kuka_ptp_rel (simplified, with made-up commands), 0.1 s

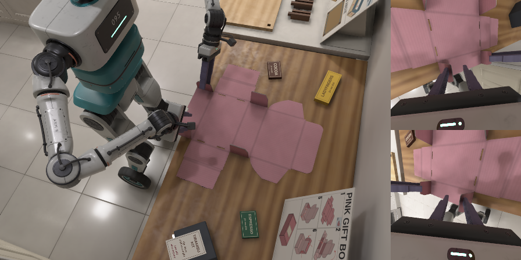R joints 66 55 -86 116 89 -55 55, 386 -97 84, 0 53 -85, -1 -85 -53, 46. L joints 65 54 -85 115 89 -56 54, 388 94 84, -1 -53 -85, -1 -85 53, 46. Torso joints 385. Base. Camera 759 -615 1133, -27 41 -87, 92 38 -10

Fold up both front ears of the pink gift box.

R: PTP_REL {A1 -1.25, A2 -1.84, A3 -0.27, A4 -1.17, A5 -1.24, A6 1.45, A7 0.42}
R: GRIP(45.9)
L: PTP_REL {A1 -1.16, A2 -1.77, A3 -0.42, A4 -0.97, A5 -1.50, A6 1.40, A7 0.67}
L: GRIP(45.9)
